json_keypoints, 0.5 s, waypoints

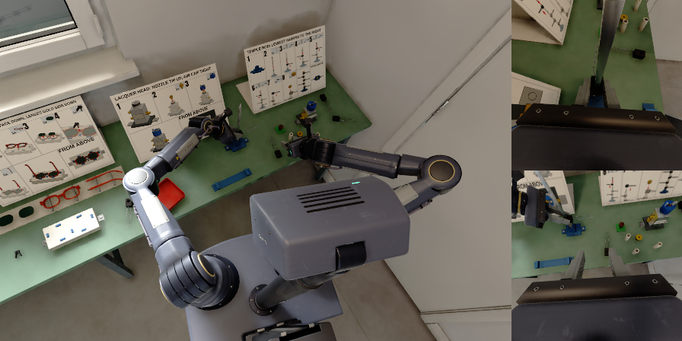R 470 -235 966, 66 14 -74, 20 -98 0, 42. L 635 -84 819, 18 -71 -68, -97 -26 1, 21. Base. Camera -66 156 1949, 40 -21 -89, -26 -96 11
{"right": {"points": [391.2, -250.9, 1055.2, 463.6, -204.2, 966.1, 476.2, -264.8, 966.1]}, "left": {"points": [613.1, 0.9, 900.8, 615.2, -89.1, 818.7, 655.0, -78.5, 818.5]}, "base": [0.0, 0.0, 0.000]}

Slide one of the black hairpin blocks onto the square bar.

{"right": {"points": [391.1, -250.6, 1055.4, 463.5, -204.1, 966.2, 476.1, -264.8, 966.3]}, "left": {"points": [612.8, 1.0, 873.3, 607.4, -90.8, 791.1, 662.7, -76.0, 790.9]}, "base": [0.0, -0.2, 0.000]}
